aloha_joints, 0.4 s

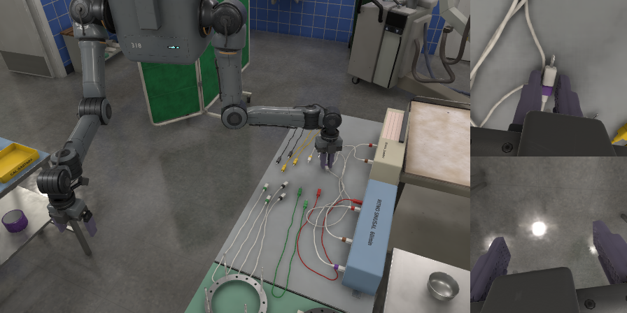R joints 29 -5 -10 67 3 -96 8, 585 -149 101, 0 0 -100, 0 -100 0, 94. L joints 9 -3 102 95 -9 -91 -77, 57 625 18, 14 4 -99, 27 -96 0, 18. Torso joints 592. Base. Camera 1196 503 996, -75 -17 -65, -19 98 -3
[0.158, -0.047, 1.777, 1.666, -0.157, -1.580, -1.344, 0.19, 0.498, -0.085, -0.168, 1.171, 0.056, -1.676, 0.132, 1.00, 0.592, 0.000, 0.000, 0.000]

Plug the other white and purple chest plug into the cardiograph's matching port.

[0.158, -0.047, 1.778, 1.666, -0.158, -1.579, -1.345, 0.00, 0.498, -0.085, -0.168, 1.171, 0.056, -1.676, 0.132, 1.00, 0.592, 0.000, 0.000, 0.000]
